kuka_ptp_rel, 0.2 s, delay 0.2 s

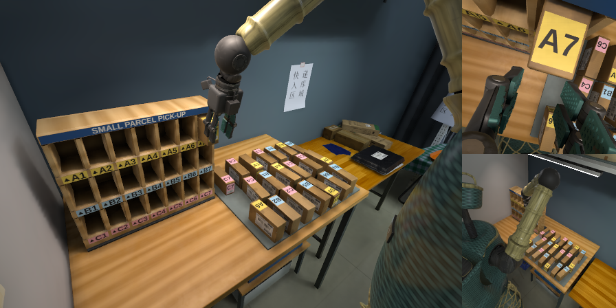R joints 149 13 35 114 -54 -47 80, 678 -47 352, 24 -7 -97, -29 -96 0, 48. Torso joints 706. Base. Camera 272 433 649, 51 -69 -51, -79 -61 4

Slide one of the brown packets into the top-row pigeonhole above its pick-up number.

PTP_REL {A1 0.30, A2 -0.23, A3 -0.02, A4 0.22, A5 -0.14, A6 0.20, A7 0.36}
GRIP(19.8)
